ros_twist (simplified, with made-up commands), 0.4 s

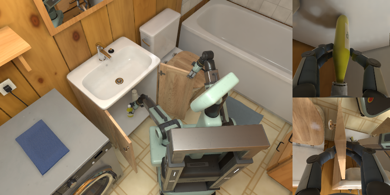R 476 -31 788, 15 30 -94, -89 46 0, 13, tips 0 -15 145, 12 15 146, -12 15 146. L 516 472 238, -2 59 -81, -100 -4 0, 33, tips 0 26 145, 12 -25 146, -12 -24 147. Camera -533 324 2004, 56 -1 -83, -5 -100 -2

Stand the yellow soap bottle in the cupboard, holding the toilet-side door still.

right_twist: {linear: {x: 0.000, y: 0.000, z: 0.000}, angular: {x: 0.00, y: 0.00, z: 0.00}}
right_gripper: {position: 0.000}
right_thumb: {thumb_x: 0.000, thumb_y: 0.000, thumb_z: 0.000}
right_index: {index_x: 0.000, index_y: 0.000, index_z: 0.000}
right_middle: {middle_x: 0.000, middle_y: 0.000, middle_z: 0.000}
left_twist: {linear: {x: 0.002, y: -0.001, z: -0.013}, angular: {x: -0.02, y: -0.01, z: -0.02}}
left_gripper: {position: 0.019}
left_thumb: {thumb_x: 0.000, thumb_y: 0.000, thumb_z: 0.000}
left_index: {index_x: 0.000, index_y: 0.000, index_z: 0.000}
left_middle: {middle_x: 0.000, middle_y: 0.000, middle_z: 0.000}
